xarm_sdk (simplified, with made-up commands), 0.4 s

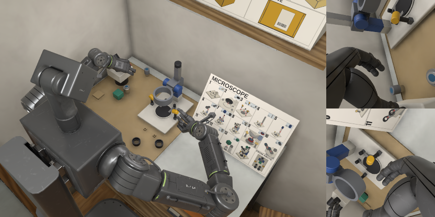R 502 -66 189, 18 98 7, 20 4 -98, 52, tips 13 7 104, 20 71 105, 5 72 105, -8 33 55, -18 33 50. L 558 319 158, 48 29 -83, -47 88 4, 56, tips 13 -6 105, 20 -74 105, 5 -74 105, -8 -34 55, -18 -33 50. Base. Camera -184 -555 1278, 48 40 -78, 64 -77 0
right.set_servo_cartesian([502.5, -65.9, 188.6, -85.7, -10.8, -11.0])
right.set_gripper_position(545)
right.move_thumb(12.7, 7.0, 104.3)
right.move_index(19.8, 71.0, 105.0)
right.move_middle(4.9, 71.7, 105.4)
right.move_ring(-8.1, 33.5, 55.1)
right.move_little(-17.6, 33.2, 49.7)
left.set_servo_cartesian([558.3, 319.0, 158.3, 177.2, 34.1, -153.5])
left.set_gripper_position(585)
left.move_thumb(12.9, -5.5, 104.5)
left.move_index(20.3, -73.7, 105.5)
left.move_middle(5.0, -73.5, 105.4)
left.move_ring(-8.2, -33.8, 55.0)
left.move_little(-17.9, -33.0, 50.2)
base.move(0.0, 0.0, 0.0)

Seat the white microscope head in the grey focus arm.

right.set_servo_cartesian([502.6, -65.5, 188.6, -85.6, -10.8, -10.9])
right.set_gripper_position(546)
right.move_thumb(12.6, 7.1, 104.3)
right.move_index(19.7, 71.2, 105.0)
right.move_middle(4.9, 71.8, 105.4)
right.move_ring(-8.1, 33.5, 55.2)
right.move_little(-18.0, 33.3, 49.1)
left.set_servo_cartesian([580.9, 342.7, 154.5, 161.8, 14.8, -172.1])
left.set_gripper_position(589)
left.move_thumb(12.9, -5.2, 104.5)
left.move_index(20.3, -73.9, 105.5)
left.move_middle(4.9, -73.7, 105.5)
left.move_ring(-8.2, -33.1, 54.5)
left.move_little(-17.7, -33.0, 50.2)
